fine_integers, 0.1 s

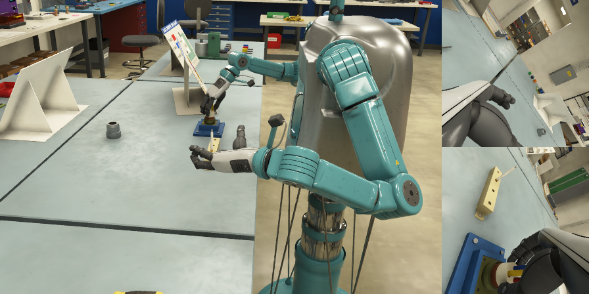R 428 -315 81, 29 -20 -94, 54 84 -1, 30, tips 15 23 124, 24 68 125, 7 68 125. L 332 354 249, 36 -93 5, -87 -32 38, 96, tips 15 12 123, 21 -106 124, 4 -106 125. Base. Camera 251 1213 619, 8 -91 -41, -100 -10 2
42756,-31541,8092,7795,26831,-1536,2950,1530,2329,12427,2359,6791,12507,660,6767,12479,33186,35359,24869,15210,-6508,12201,9600,1514,1195,12311,2122,-10563,12425,407,-10616,12530,0,0,0

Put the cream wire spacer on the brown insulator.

42750,-31532,8136,7696,26946,-1507,1480,1580,3079,12327,2359,6441,12457,610,6467,12429,33201,35356,24862,15211,-6506,12200,9600,1513,1192,12312,2123,-10561,12426,407,-10614,12531,-10,-11,-1
